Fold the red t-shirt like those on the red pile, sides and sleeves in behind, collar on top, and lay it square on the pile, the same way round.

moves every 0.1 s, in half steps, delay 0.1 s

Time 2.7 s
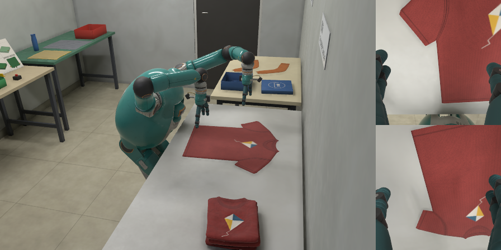C528 R508705645500600500534500594126t500425646i512574647m488574647e443645608 L575706708500600501466500406126t500575645i512426647m488426647e558660779

hold
R501496496500504500500
R501490490500512500500
R501484484500520500500
R501480477500522500500
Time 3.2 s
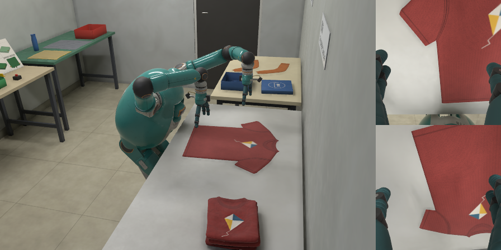C528 R509704644500600500540500592126t500425646i512574647m488574647e443645608 L575706708500600500466500406126t500575645i512426647m488426647e558659779

R501478475500526500500
R501476475500528500500
R502474473500530500500
R501472469500532500500
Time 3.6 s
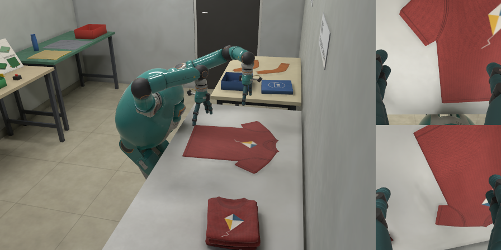C528 R509698638500600500557500582126t500425646i512574647m488574647e441646607 L575706708500600500466500406126t500575645i512426647m488426647e558660779

R501472469500534500500
R503472470500534500500
R503470470499534502500
R502468467499534502500
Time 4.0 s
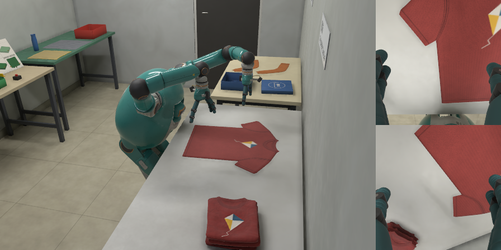C528 R509692632500600501576499565126t500425646i512574647m488574647e439646607 L575706708500600500466500406126t500575645i512426647m488426647e558660779

R502470467498536499500
R502470467498536499500
R501470469500534500500
R503472470500532500500
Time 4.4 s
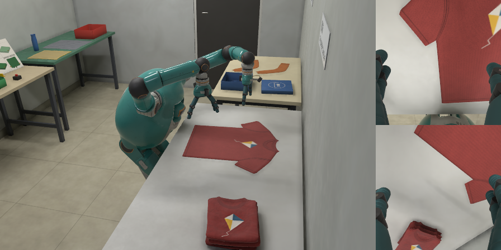C528 R509685624500600500591500543126t500425646i512574647m488574647e439645607 L575706708500600500466500406126t500575645i512426647m488426647e558660779

R503474471500532500500
R502474473500532500500
R502474473500528500500
R503478476500526500500
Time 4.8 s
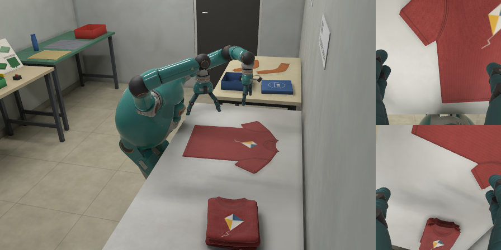C528 R510679618500600501598500520126t500425646i512574647m488574647e439644608 L575706708500600501466500406126t500575645i512426647m488426647e558660779

R502482480499522502500
R502484482497520501500
R502488488498514499500
hold
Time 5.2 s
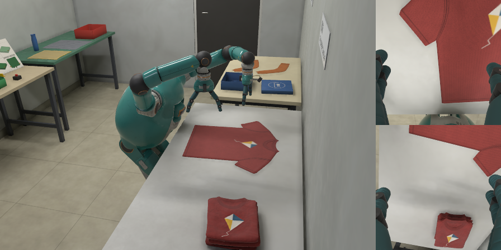C528 R510675614500600500600500504126t500425646i512574647m488574647e439642610 L575706708500600501466500406126t500575645i512426647m488426647e558660779

hold
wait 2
R500500500501500498500
R503502499503502497500
R504504499504506495500
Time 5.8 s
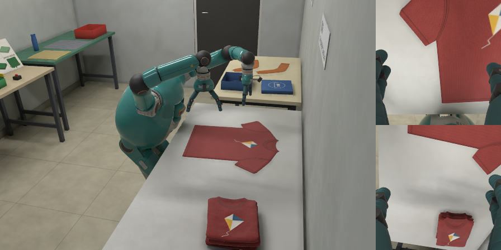C528 R510675614501600500600499502126t500425646i512574647m488574647e439642610 L575706708500600500466500406126t500575645i512426647m488426647e558659779

R506504500505508491500
R508504500507508490500
R508504500508510488500
R512504502511512485500
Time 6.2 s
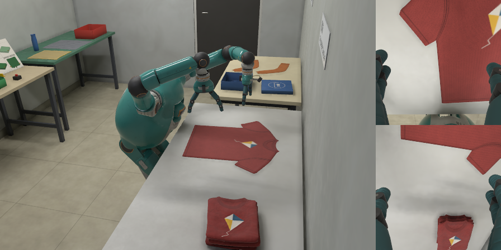C528 R512676614507600505600493496126t500425646i512574647m488574647e438644608 L575706708500600500466500406126t500575645i512426647m488426647e558660779

R514504502514514483500
R516504503516514482500
R520504504517516478500
R521502507520518477500
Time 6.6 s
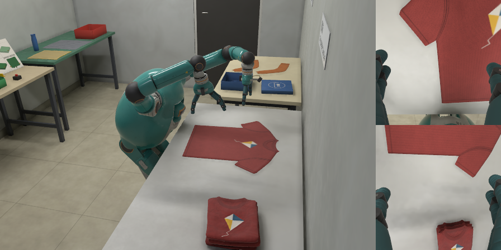C528 R516677614521597513597481485126t500425646i512574647m488574647e435649604 L575706708500600500466500406126t500575645i512426647m488426647e558660779

R522498509524518478500
R524496510528520477500
R527492513531522474500
R528490517536522473500
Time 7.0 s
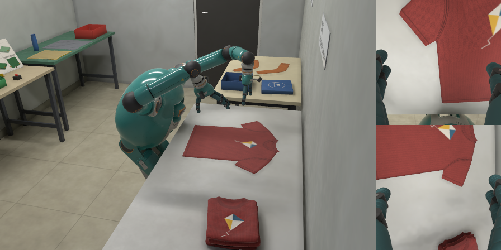C528 R521676617541588526589469466126t500425646i512574647m488574647e431658599 L575706708500600500466500406126t500575645i512426647m488426647e558660779

R528484519539520475500
R527478521543520476500
R528474524546518475500e498572479
R528468524550516476500e507580479
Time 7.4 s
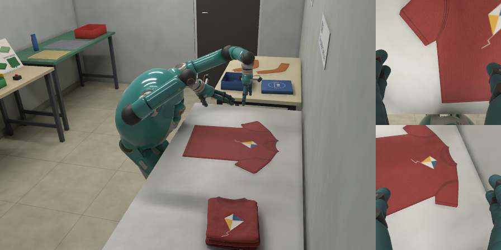C528 R528672621561568542575467443126t500425646i512574647m488574647e429671594 L575706708500600500466500406126t500575645i512426647m488426647e558660779

R530464524554516475500e516584482
R536464524556514476500e523584486
R548470521556512474500e532588491
R564484516546510473500e539578495
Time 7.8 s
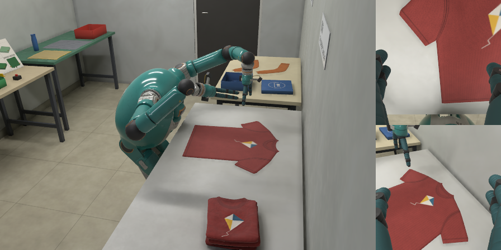C528 R536664627576535554563481424126t500425646i512574647m488574647e432689590 L575706708500600501466500406126t500575645i512426647m488426647e558659779

R576504513527510473500e546562500
R579526510505510478500e544540501
R579542508491510482500
R577552509483510482500
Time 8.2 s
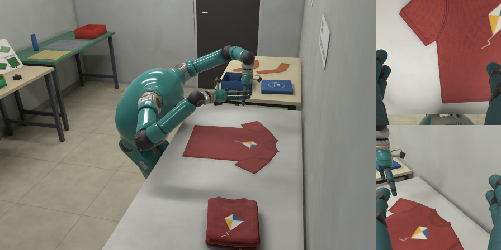C528 R553666629584513552554483418126t500425646i512574647m488574647e442701590 L575706708500600501466501406126t500575645i512426647m488426647e558659779

R572556512476508482500e530512503
R568560517472508483500e529504503
R562560524470506482500e530500503
R555560532468502482500e532500504
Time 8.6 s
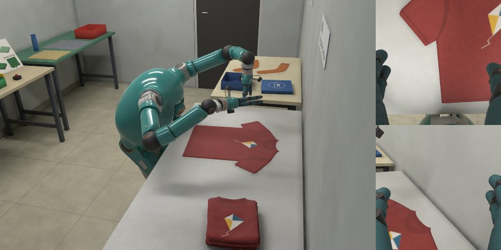C528 R568679632589511545546461420126t500425646i512574647m488574647e449704590 L575706708500600501466500406126t500575645i512426647m488426647e558659779

R551558537466500481500e534498504
R545560543465498478500e534498504
R539556548462496475500e536500507
R532550552457494470500e534496506
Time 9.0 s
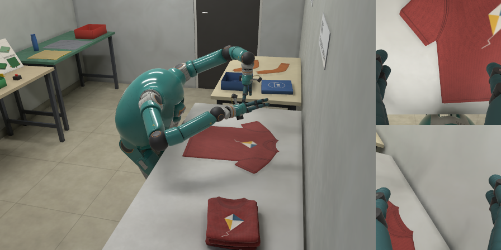C528 R579692641590509544538435434126t500425646i512574647m488574647e457704591 L575706708500600501466500406126t500575645i512426647m488426647e558660779

R528536553447492460500e534490506
R522514545442492452500e533496508
R514482529442494444500
R507464519445496443500
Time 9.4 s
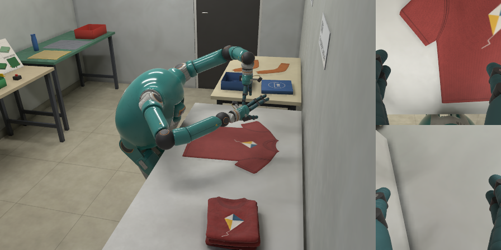C528 R585697651588499547515406469126t500425646i512574647m488574647e464704593 L575706708500600501466500406126t500575645i512426647m488426647e558659779

R500452515446496443500e512490502
R495446511446498443500
R491448510446498443500
R487450508448498446500e506494502
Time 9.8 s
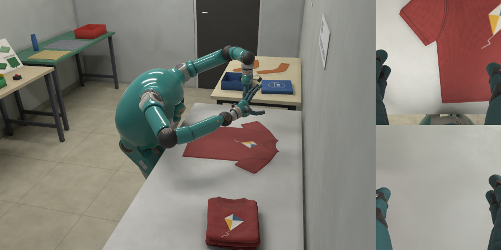C528 R584686654583483554474404510126t500425646i512574647m488574647e467702594 L575706708500600501466500406126t500575645i512426647m488426647e558660779

R484458510447500448500e504498501
R483468514447500450500e504498501
R485476514445498454500e506496502
R484484518443496455500e508494502
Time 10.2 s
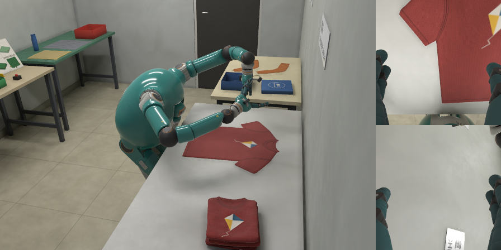C528 R581677657574477564441432544126t500425646i512574647m488574647e468701594 L575706708500600501466500406126t500575645i512426647m488426647e558660779

R485498521440494456500e510494503
R488508526438492457500e513488504
R489518530433488458500e519484506
R489534536429484459500
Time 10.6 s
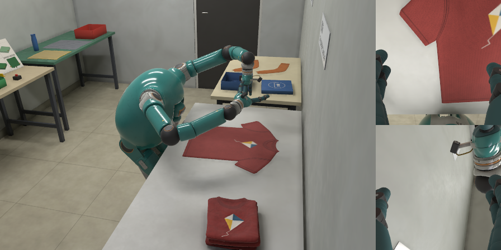C528 R577677662564488576423479561126t500425646i512574647m488574647e470699595 L575706708500600501467500406126t500575645i512426647m488426647e558659779

R489552543422476463500
R487564542418470466500
R484566531424466474500e533452515
R482564517431466480500e533448516
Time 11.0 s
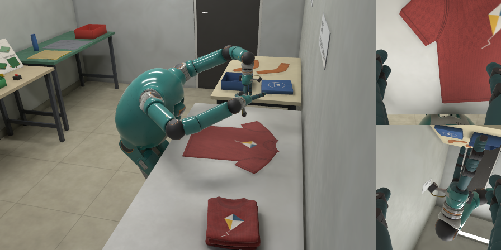C528 R574690671548520586414532540126t500425646i512574647m488574647e476693597 L575706708500600501466500406126t500575645i512426647m488426647e558659779

R482558505435466486500e530448518
R482556492438468489500e524454516
R483550482442470492500e522452517
R482540471445472493500e517452518 Le500498500
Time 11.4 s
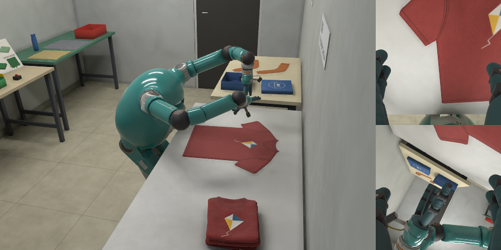C528 R570703670530556577413550498126t500425646i512574647m488574647e482683600 L575706708500600501466500406126t500575645i512426647m488426647e558660779

R484530464449472496500e513450519
R485530455452476500500e512460516
R486516450454478500500e508462515
R485508447456480501500e507456517
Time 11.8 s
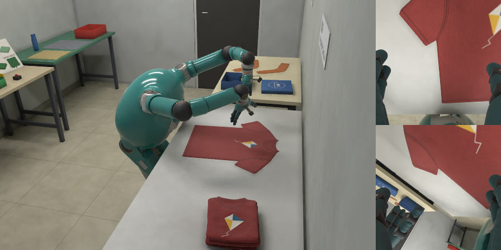C528 R566710661518581556418544463126t500425646i512574647m488574647e485673604 L575706708500600500466500406126t500575645i512426647m488426647e559660779

R485510447459482504500e503460516
R487500448463484503500e504466514
R487494448465486504500e500468513
R486492450467488504500e500470513
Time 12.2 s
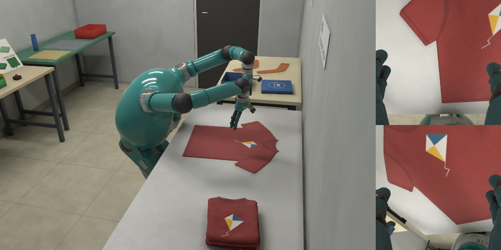C528 R562711649510594532424528442126t500425646i512574647m488574647e486665607 L575706708500600500467500406126t500575645i512426647m488426647e558659779

R488488452471490506500e500472513
R488486457475492507500e499478510
R489486463477492505500e501478511
R489488467480494504500
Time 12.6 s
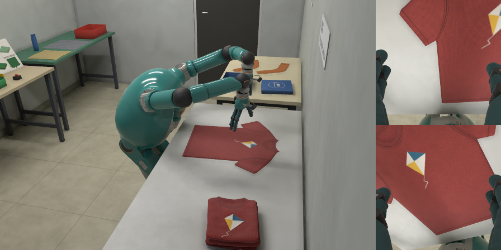C528 R559708638504599513427512432126t500425646i512574647m488574647e486659609 L575706708500600501466500406126t500575645i512426647m488426647e558659779

R492488472484496503500
R493490477488498505500
R495490484491498503500
R497494491493498502500
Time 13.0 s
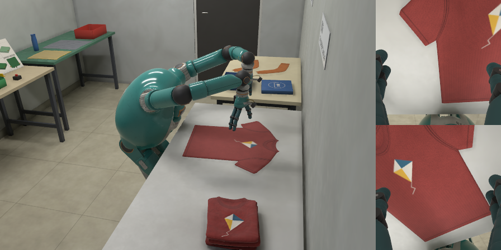C528 R557706632501600502429502430126t500425646i512574647m488574647e486656610 L575706708500600501466500406126t500575645i512426647m488426647e558659779

R497498495
hold
hold
hold
B500499502
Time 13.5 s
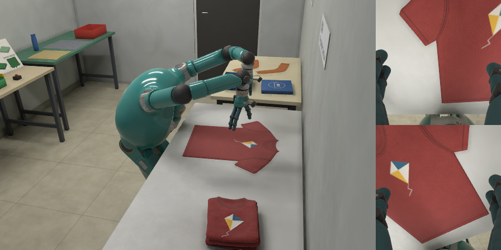C528 R556705631500600500430500429126t500425646i512574647m488574647e486656611 L575706708500600501466500406126t500575645i512426647m488426647e558659779

B499496509
B497490522
B495483537
B493476549
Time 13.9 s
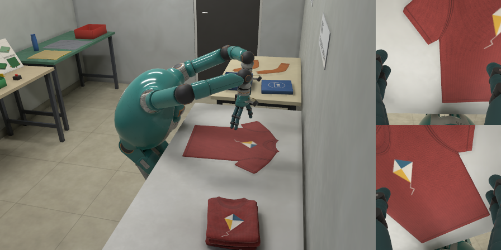C528 R559705635500600500433500426126t500425646i512574647m488574647e488656610 L574706712500600500471500404126t500575645i512426647m488426647e556659781

B492471559
B492468567
B492466571
R502500501 B492465573
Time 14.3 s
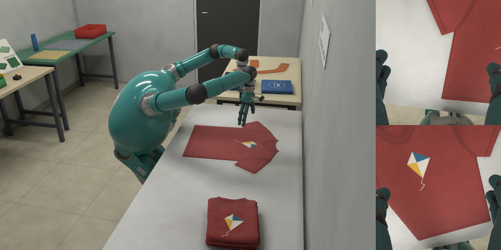C528 R568705646500600500448500415126t500425646i512574647m488574647e502656610 L569706725500600500489500401126t500575645i512426647m488426647e539659790

B492465573
B492467569
B493471562
B494475553
